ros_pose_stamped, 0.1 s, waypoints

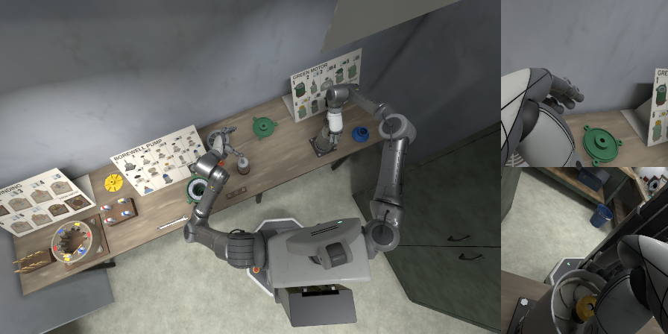R 615 -242 172, 0 -1 -100, -100 -5 0, 102, tips 9 -10 133, 25 110 136, 7 105 135, -11 102 131. L 556 242 290, 19 -74 -64, -97 -26 1, 104, tips 8 15 130, 25 -117 132, 7 -117 133, -12 -118 128. Base. Camera 97 202 1436, 28 -1 -96, -7 -100 -1
right_pose: {position: {x: 0.6152, y: -0.2423, z: 0.1719}, orientation: {x: 0.724, y: -0.690, z: 0.002, w: 0.002}}
right_gripper: {position: 0.1016}
right_thumb: {thumb_x: 0.0087, thumb_y: -0.0103, thumb_z: 0.1328}
right_index: {index_x: 0.0246, index_y: 0.1102, index_z: 0.1356}
right_middle: {middle_x: 0.0069, middle_y: 0.1048, middle_z: 0.1349}
right_ring: {ring_x: -0.0113, ring_y: 0.1025, ring_z: 0.1312}
left_pose: {position: {x: 0.5558, y: 0.2416, z: 0.2901}, orientation: {x: 0.719, y: -0.552, z: 0.334, w: 0.260}}
left_gripper: {position: 0.1037}
left_thumb: {thumb_x: 0.0082, thumb_y: 0.0148, thumb_z: 0.1304}
left_index: {index_x: 0.0253, index_y: -0.1173, index_z: 0.1317}
left_middle: {middle_x: 0.0068, middle_y: -0.1173, middle_z: 0.1327}
left_ring: {ring_x: -0.0117, ring_y: -0.1179, ring_z: 0.1284}
base: {forward: 0.0000, left: 0.0000, turn_left: 0.000}

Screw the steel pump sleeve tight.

right_pose: {position: {x: 0.6113, y: -0.2424, z: 0.1715}, orientation: {x: 0.529, y: -0.849, z: 0.000, w: 0.000}}
right_gripper: {position: 0.0797}
right_thumb: {thumb_x: 0.0088, thumb_y: 0.0091, thumb_z: 0.1364}
right_index: {index_x: 0.0246, index_y: 0.1015, index_z: 0.1376}
right_middle: {middle_x: 0.0060, middle_y: 0.0988, middle_z: 0.1355}
left_pose: {position: {x: 0.5556, y: 0.2408, z: 0.2904}, orientation: {x: 0.719, y: -0.552, z: 0.334, w: 0.260}}
left_gripper: {position: 0.1029}
left_thumb: {thumb_x: 0.0083, thumb_y: 0.0152, thumb_z: 0.1297}
left_index: {index_x: 0.0253, index_y: -0.1176, index_z: 0.1316}
left_ring: {ring_x: -0.0117, ring_y: -0.1173, ring_z: 0.1289}
base: {forward: 0.0001, left: 0.0001, turn_left: 0.001}
